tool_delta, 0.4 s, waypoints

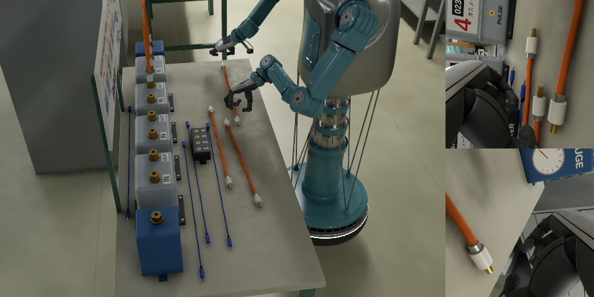R -11 1145 2087, -7 84 54, -99 0 -13, 22, tips 17 21 106, 17 73 107, 6 44 74. L 48 1145 1631, -16 83 -53, 96 2 -28, 21, tips 17 -22 107, 16 -73 108, 6 -43 74. Base. Camera 1204, 0 63 78, 100 1 0

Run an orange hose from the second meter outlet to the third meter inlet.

R501500503500500500500t501500500i500500500m500500500 L502500503499501501500t500500500i500499500m500500499
